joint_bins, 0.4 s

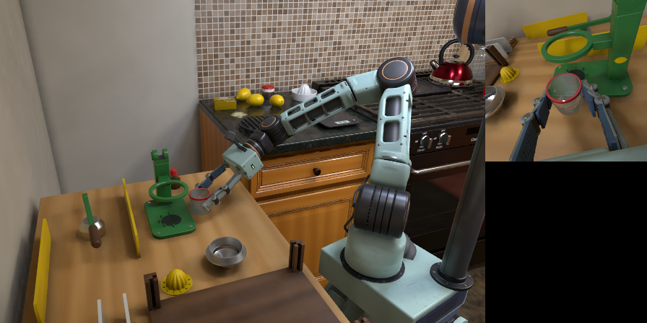R joints -32 -49 -101 126 20 33 81, 291 -368 63, 86 4 -50, 4 -100 0, 55. Torso joints 218. Base. Camera 711 461 618, -50 -75 -43, -84 55 1

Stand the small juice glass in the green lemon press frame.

123 129 128 127 129 125 130 86 128 128 128 128
